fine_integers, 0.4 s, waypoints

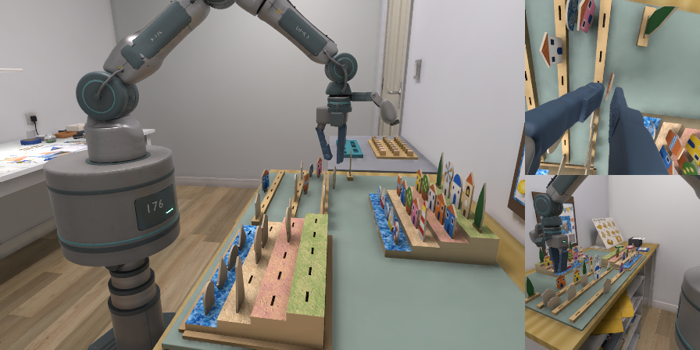R 587 292 101, 0 0 -100, 99 12 0, 14. Base. Camera 822 -616 335, -45 85 -29, 89 46 -3
58680,29250,10072,20797,23538,32,1399,0,0,0

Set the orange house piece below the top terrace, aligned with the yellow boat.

58327,29198,3659,20756,23591,-25,1399,-5,-3,0
